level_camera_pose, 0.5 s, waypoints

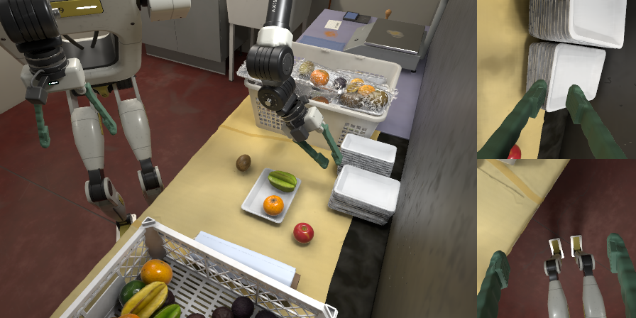R -348 456 555, 0 100 0, -95 0 -30, 124. L 249 623 644, 63 75 -20, 67 -66 -35, 26. Camera 1533, 0 69 72, 100 0 0
R413614389500600500405500470124 L562656411563575480567434465026

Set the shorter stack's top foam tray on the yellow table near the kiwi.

L568668406559575470567434466026
